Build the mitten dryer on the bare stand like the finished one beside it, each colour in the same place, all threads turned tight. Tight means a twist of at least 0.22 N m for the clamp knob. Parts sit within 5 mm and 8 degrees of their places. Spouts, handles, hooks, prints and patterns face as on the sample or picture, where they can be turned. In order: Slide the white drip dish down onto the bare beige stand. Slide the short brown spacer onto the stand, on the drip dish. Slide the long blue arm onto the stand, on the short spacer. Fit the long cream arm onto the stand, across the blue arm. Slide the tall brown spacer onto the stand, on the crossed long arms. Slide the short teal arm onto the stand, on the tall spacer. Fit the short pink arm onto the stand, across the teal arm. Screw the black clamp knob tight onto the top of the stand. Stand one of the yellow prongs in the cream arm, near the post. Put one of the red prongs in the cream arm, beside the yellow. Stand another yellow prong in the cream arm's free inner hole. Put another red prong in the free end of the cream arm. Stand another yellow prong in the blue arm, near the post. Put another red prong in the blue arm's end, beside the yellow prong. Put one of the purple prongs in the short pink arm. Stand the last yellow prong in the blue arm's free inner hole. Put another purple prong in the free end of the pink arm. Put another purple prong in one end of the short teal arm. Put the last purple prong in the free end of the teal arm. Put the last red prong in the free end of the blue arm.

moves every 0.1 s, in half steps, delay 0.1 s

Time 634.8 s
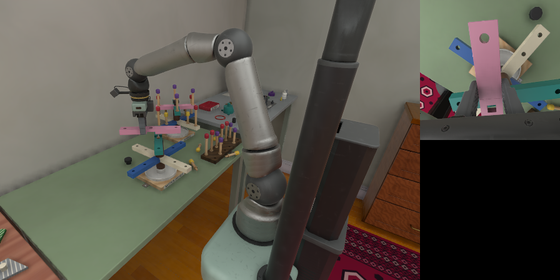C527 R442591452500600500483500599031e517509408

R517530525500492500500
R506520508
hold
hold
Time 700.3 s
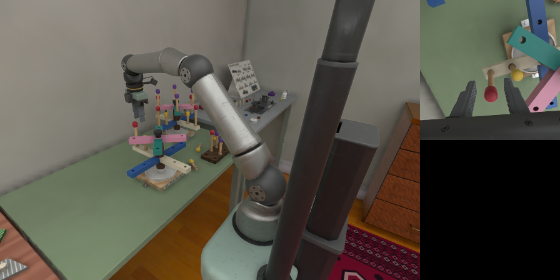C527 R430591484503600506572502431040e494524418

R582530563520474489500e537478501
R583536561521474488500
R581542556521474488500
R578548552521472488500
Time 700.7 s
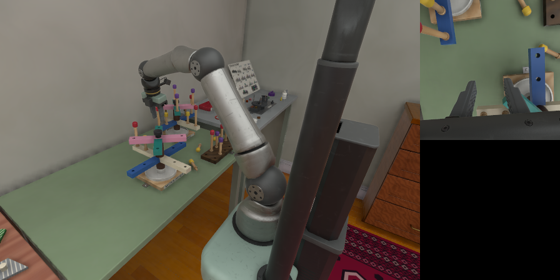C527 R449598498509597523585505448040e502520418

R581550550521474488500
R579552544521474488500
R577556538522472490500
R576562531521474491500
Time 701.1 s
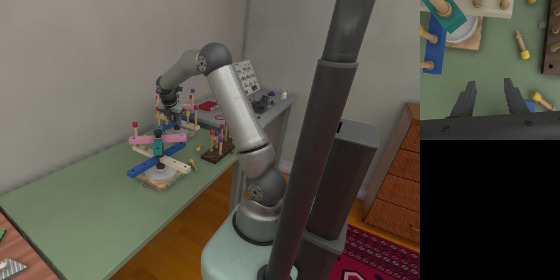C527 R466609509511591541595503468040e506517417

R574566522518476491500
R570568513515480490500
R565572494511488494500
R554576477
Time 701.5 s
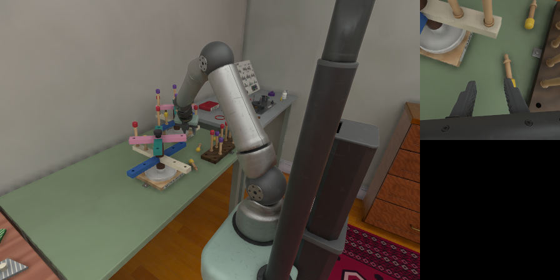C527 R481623513509585553599500483040e505517418

R535564474
R517550476
R504526486
hold
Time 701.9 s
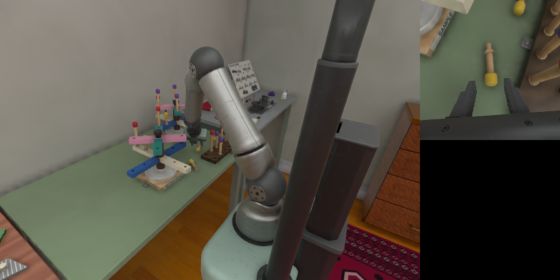C527 R490638508508584554599500485040e497521417

R501500502
R500500500
R501504502
R502518512
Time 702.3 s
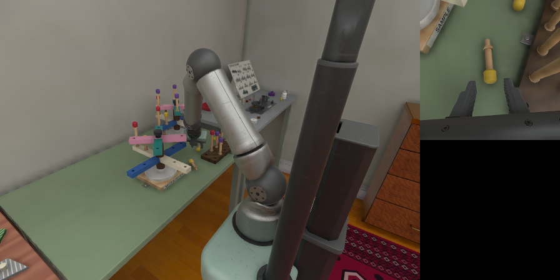C527 R489638508508584554599500485040e497522417

R503534523
R504540525
R502536522498500501500
R502522512
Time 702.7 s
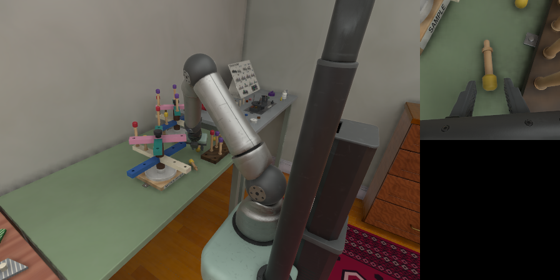C527 R490645512509584554599500485040e493528423

R501506504
hold
hold
R500500500500500500460
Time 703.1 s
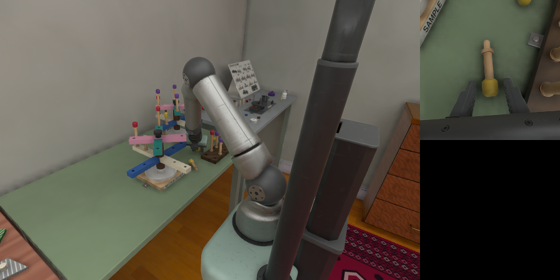C527 R490647513508584554599500485040e493528424

hold
hold
hold
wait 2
R499474496494506505500
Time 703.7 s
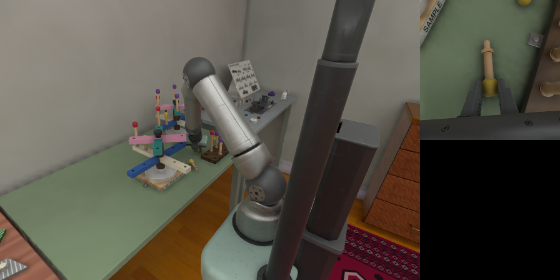C527 R490647513508584554599500485021e493528424

R498446491489510512500
R496428485483514517500
R490426475478518520500
R488424466478518523500
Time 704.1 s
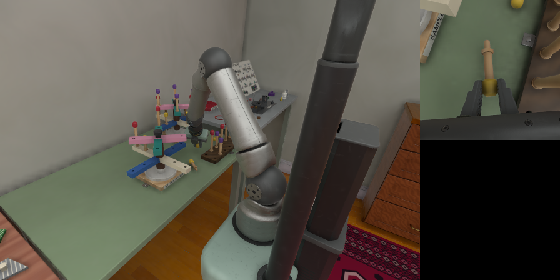C527 R490635511505589544597507475021e514517425

R487426459478518523500e579464480
R486430454475518523500
R488432450475520523500
R486434447475520523500
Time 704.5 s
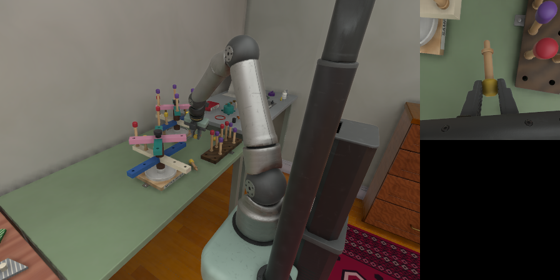C527 R487619501493596528590518460021e528510418

R486434444475518523500
R489436442476518522500
R489438439476520522500
R489440439475520523500
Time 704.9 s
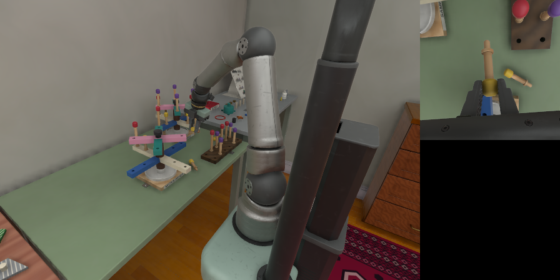C527 R484604488480597513579524443021e534505408

R489442439476518524500
R490442436478518523500
R490444434476520522500
R489446432476520522500
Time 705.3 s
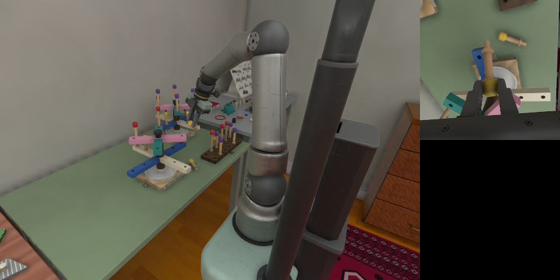C527 R482591474464593500565525428021e538502396

R489450432476518522500
R486454429475518523500
R482464427475518523500
R473486429478518520500
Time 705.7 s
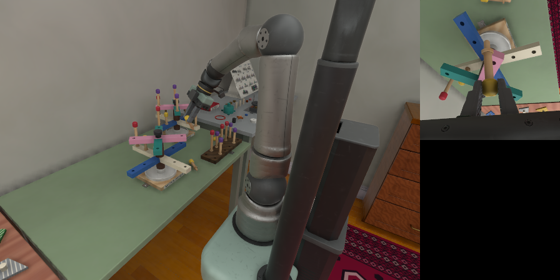C527 R479580458448585490549521415021e541500383

R467510437478518520500
R464538455476518522500
R465560472476518522500
R470572485476518522500
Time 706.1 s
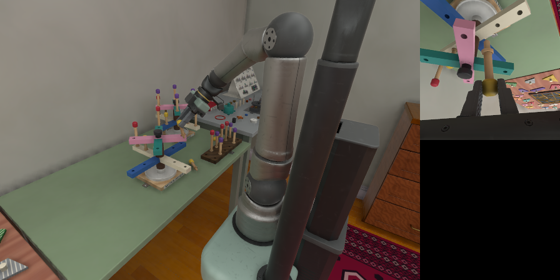C527 R472584446433572485534512407021e541500382

R478572495479518522500
R486566499484516518500
R494554499487512513500
R498530501
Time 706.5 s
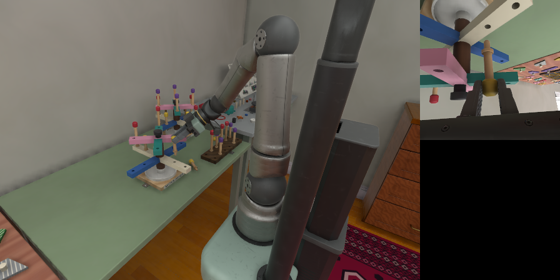C527 R467600445421559484521501402021e539502396

R498510501498502501500
hold
hold
R500502500
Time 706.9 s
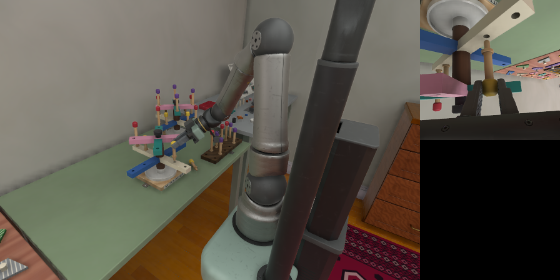C527 R467602445420557484519500402021e538502398

R499508498
R499514498
R500516500
R500518500
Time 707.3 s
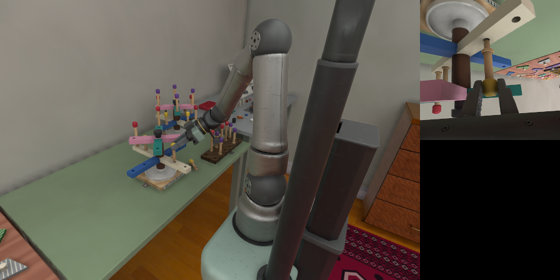C527 R467605445420557484519500402021e538502400

R500522500
R500524500
R500524500
hold
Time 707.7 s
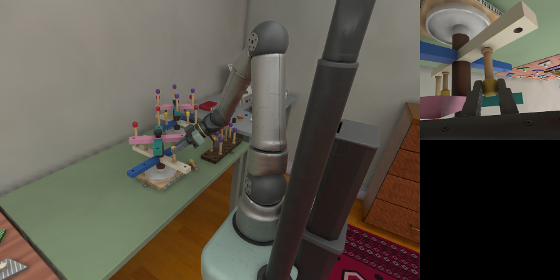C527 R467609445419557484519500402021e537504404

R500510500500500497500
R499510498
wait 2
R499504498
R499500498
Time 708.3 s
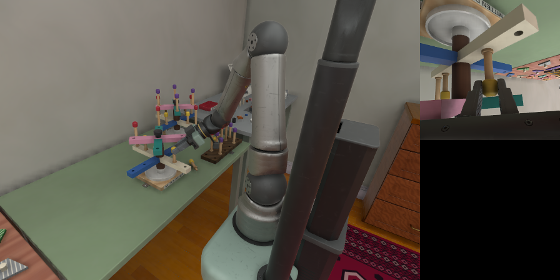C527 R467609445419557484519500402021e537503404

hold
hold
R500498500500500500519
hold
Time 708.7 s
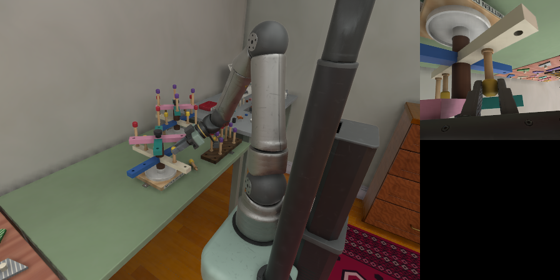C527 R467609445420558485519500402038e537503403

R500500500
hold
hold
hold
R527484501502498496500
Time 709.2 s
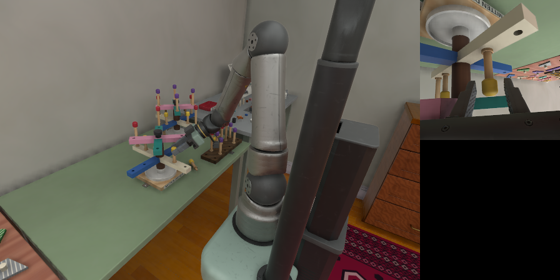C527 R467609445420558485519500402040e537503403

R558470502504494489500
R582464500507492484500
R591468504509488480500
R591468524511486478500
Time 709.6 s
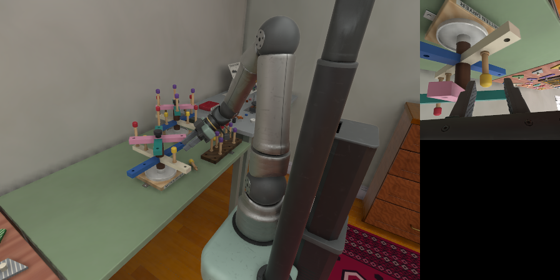C527 R483601445428567483525503403040e541501390

R583470551510488477500
R569474573510488477500
R553476585510486477500
R544480596511488478500
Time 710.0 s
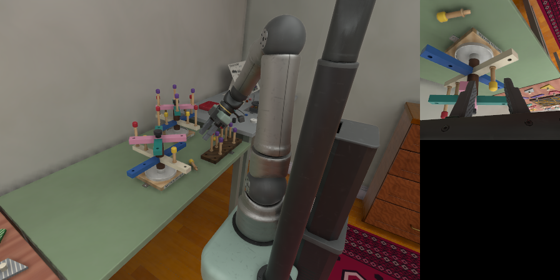C527 R499595460442580483535505407040e542501393

R538484598511488478500
R535486600512488477500e502516566
R530488601512488477500
R530492601511488478500
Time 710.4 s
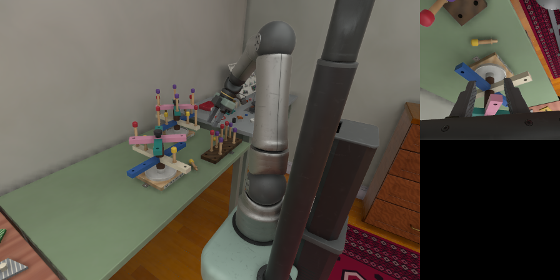C527 R507591482458590485545506411040e542504408

R528498601511488478500
R529502603512488477500
R529508603512488477500
R528518601511488478500
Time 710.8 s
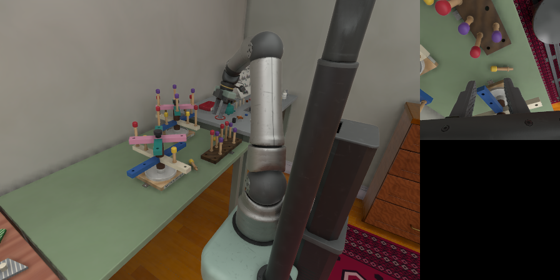C527 R514592505476597490554505416040e539512425

R529528597511488478500
R529544587512488477500
R528560573511488478500
R522566549509488482500
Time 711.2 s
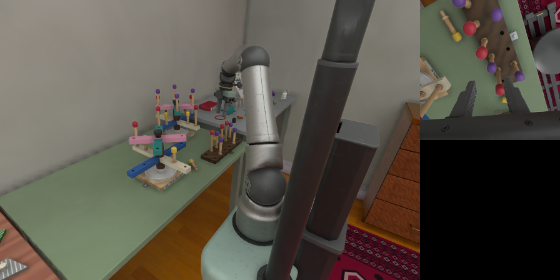C527 R521601525493600496562501422040e536523440

R513564526509492485500
R505538509507496492500
hold
hold
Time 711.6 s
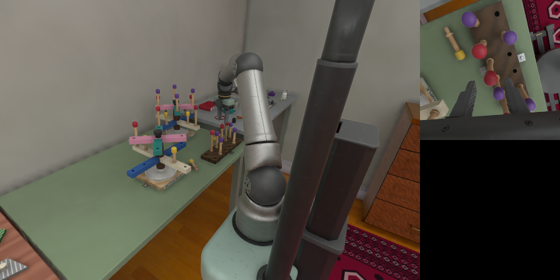C527 R522610528500600500565500424040e534525443

hold
R499522498
R499544498
R499550498e504510512
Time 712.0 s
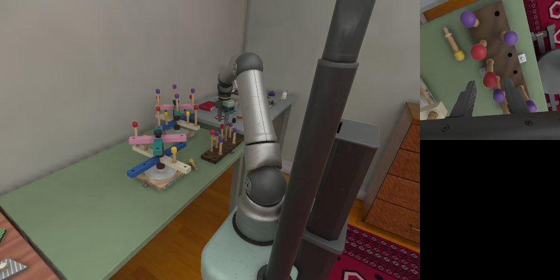C527 R522615528500600500565500424040e533526443

R500540497
R500524497
hold
R500500500
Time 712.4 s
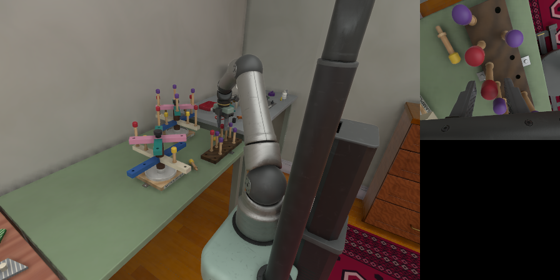C527 R522620528500600500565500424040e534528445

hold
R500500500500500500460
hold
hold
hold
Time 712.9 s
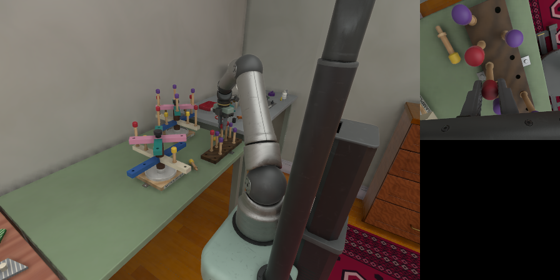C527 R522620528500600500565500424021e534528445

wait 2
R500478500
R500454500
R501434494
R503422487
